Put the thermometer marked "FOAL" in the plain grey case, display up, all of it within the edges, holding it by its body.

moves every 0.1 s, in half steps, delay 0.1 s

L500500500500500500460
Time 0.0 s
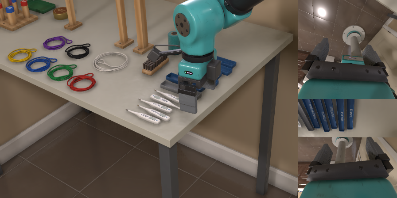C534 R549666611499600500548500588094 L518658486501600499548500588094

L497504512500500500460
L490512531501502502460
L483522550502502504460
L480528567504502505460
L479532578505504506460
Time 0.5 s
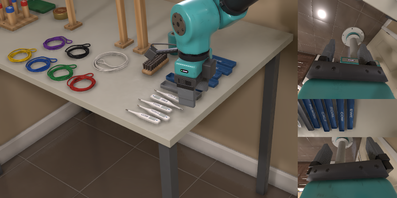C534 R549666611499600500548500588094 L514662496498600501549500587054

L475536584505506506467
L472538588506506508500
L472540588507506510500
L472542588507506510500
L472546588507508510500
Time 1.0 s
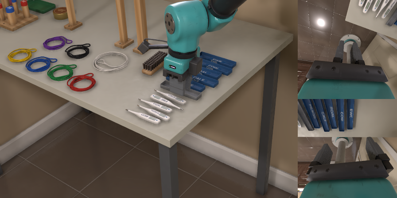C534 R549666611499600500548500588094 L507673520491599506554500584021

L474548587507508510500
L475548584507506510500
L474552581507506510500
L475558578509506509500
L478562572505504506500
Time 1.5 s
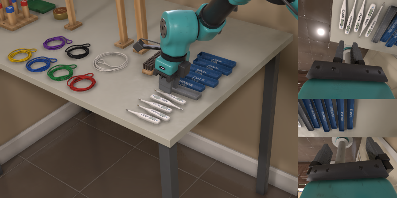C534 R549666611499600500548500588094 L500687543483598513559500581021

L483562559504504505500
L487560543
L490550527
L496538515501500502500
L498526505
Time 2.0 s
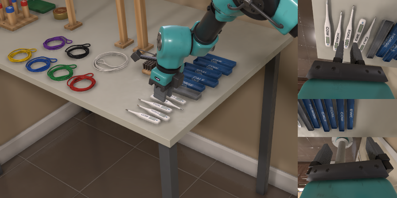C534 R549666611499600500548500588094 L497702553481597514561500579021

L500514500
L499506498
L500502500
hold
hold
L499500498
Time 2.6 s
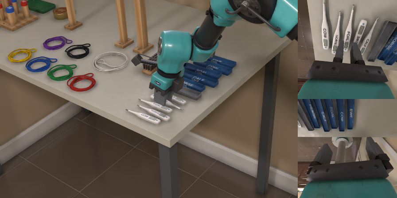C534 R549666611499600500548500588094 L497704554481597515561500579021

L499508498
L501518497
L502522499
L500520500
L500518500
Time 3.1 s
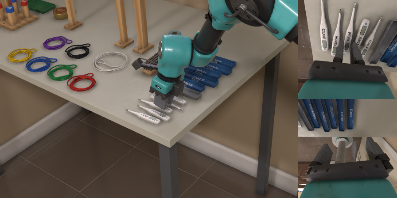C534 R549666611499600500548500588094 L497708553481597515561500579021

L500514500
L500510500
L500506500
L500504500
hold
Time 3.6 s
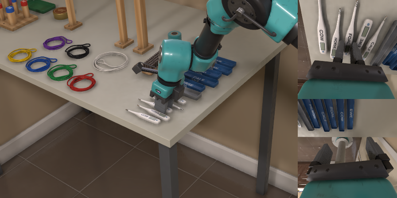C534 R549666611499600500548500588094 L497711553481597515561500579021

hold
hold
L500498500500500500495
hold
L500500500500500500495
hold
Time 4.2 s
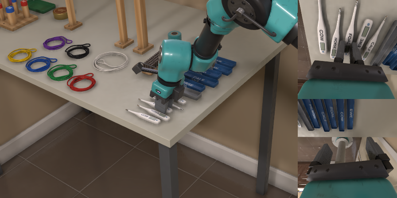C534 R549666611499600500548500588094 L497710553481597515561500579018

L500494500500500500495
L500482500
L504468505
L512458512
L529458524497500497500
L551472543495500494500
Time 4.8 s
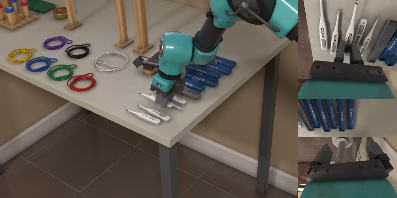C534 R549666611499600500548500588094 L499703555481597515561500579018

L563488555494500492500
L563500555494500492500
L555506547495500494500
L546512538496500495500
L530512526
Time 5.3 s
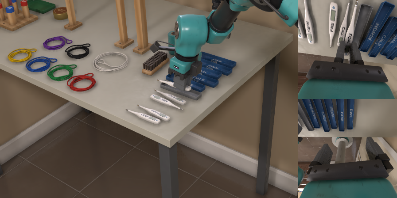C534 R549666611499600500548500588094 L514701568487599509561500580018

L516512515
L507510506
hold
L500502500
hold
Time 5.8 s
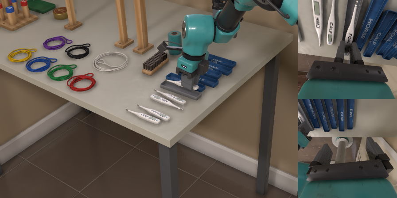C534 R549666611499600500548500588094 L517704571488599509561500580018

hold
hold
L499506498
L499514498
L499518498
L499518498
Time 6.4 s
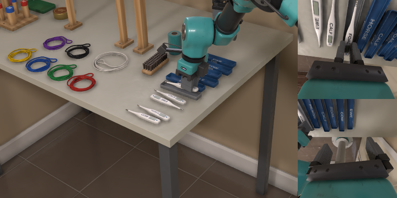C534 R549666611499600500548500588094 L517706571488599509561500580018

L500514500
L500510500
hold
hold
hold
hold
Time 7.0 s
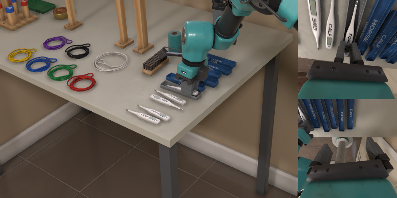C534 R549666611499600500548500588094 L517708571488599509561500580018

L500500500500500500518
hold
hold
hold
hold
hold
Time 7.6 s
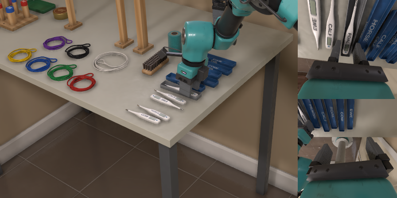C534 R549666611499600500548500588094 L517708571488599509561500580036

L500490500
L502472499
L504452498
L507436497
L515426493
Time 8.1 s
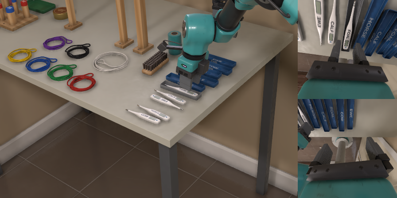C534 R549666611499600500548500588094 L518699570488599509561500580036

L521428488
L525436486
L523452487
L515472491
L506488495
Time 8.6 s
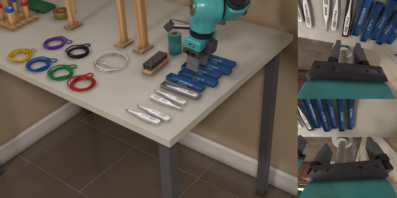C534 R549666611499600500548500588094 L524684567488599509561500580036

hold
hold
hold
hold
hold
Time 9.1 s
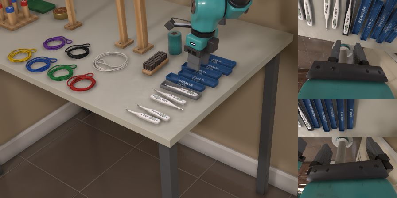C534 R549666611499600500548500588094 L524683567488599509561500580036

hold
hold
hold
hold
hold
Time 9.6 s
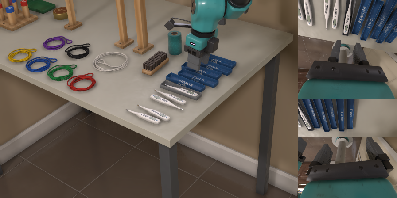C534 R549666611499600500548500588094 L524683567488599509561500580036

done
